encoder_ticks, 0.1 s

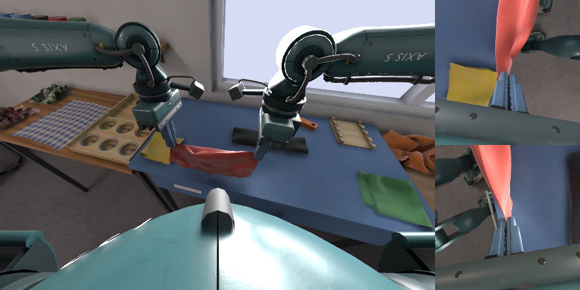R joints 113 40 -98 125 -67 81 5, 323 -100 932, -8 9 -99, 97 -22 -10, 2. L joints 114 39 -103 115 -65 85 -30, 365 121 930, -12 -3 -99, -97 22 11, 2. Torso joints 285. Base. Head 0 49. Camera 107 0 1210, 66 0 -75, 0 -100 0
3331,2505,932,3466,1289,2974,2102,2,3340,2492,881,3352,1308,3018,1703,2,285,0,0,2048,2049,2603

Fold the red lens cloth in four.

3342,2511,958,3502,1342,2971,2157,0,3350,2495,897,3370,1352,3051,1701,5,285,0,0,2048,2049,2603
